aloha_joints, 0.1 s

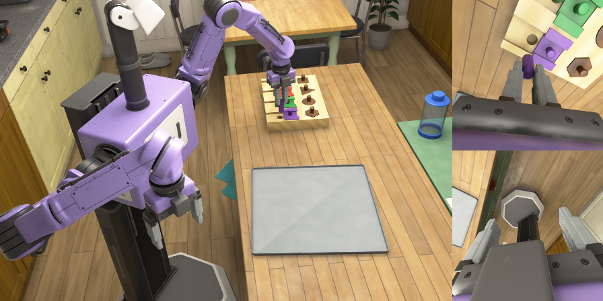R joints 160 70 55 112 0 -145 123, 375 -330 340, 0 0 -100, -41 -91 0, 94. L joints 159 4 -56 123 37 -51 -103, 279 524 131, 0 -1 -100, 70 71 0, 19. Torso joints 709. Base. Camera 824 -863 1082, -39 68 -62, 89 45 -8
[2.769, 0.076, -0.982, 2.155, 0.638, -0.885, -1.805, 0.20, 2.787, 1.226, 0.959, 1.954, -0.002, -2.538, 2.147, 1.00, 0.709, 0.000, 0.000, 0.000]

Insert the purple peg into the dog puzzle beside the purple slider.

[2.739, 0.154, -1.017, 2.135, 0.623, -0.818, -1.884, 0.00, 2.786, 1.227, 0.958, 1.954, -0.004, -2.538, 2.146, 1.00, 0.709, 0.000, 0.000, 0.000]
